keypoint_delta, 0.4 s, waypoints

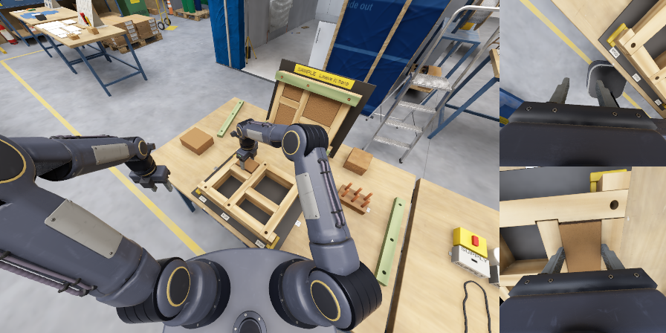R -11 685 545, 0 100 0, 60 0 80, 69. L -340 581 335, 1 100 0, 100 -1 0, 51. Base. Head 0 53. Camera 773, 0 80 61, 100 0 0

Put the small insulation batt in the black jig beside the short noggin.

R500499500492499490507499510 L501500500499500500499500500 B500500500
